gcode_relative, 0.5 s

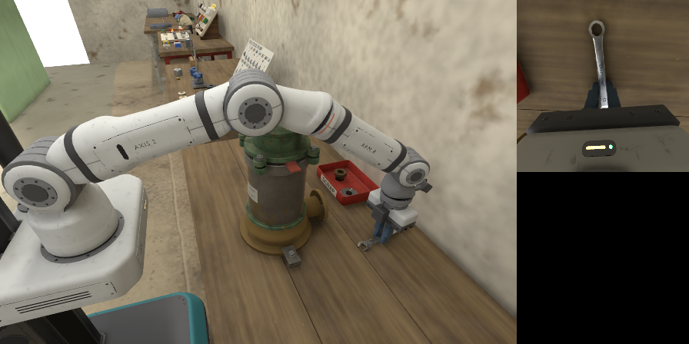R 768 -113 13, 0 1 -100, 18 -98 -1, 13. Base. Camera 328 -515 582, 21 79 -58, 96 -26 -2

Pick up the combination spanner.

G91 G1 X-1.4 Y2.4 Z59.2 A0.0 B0.0 C11.9 S0.2
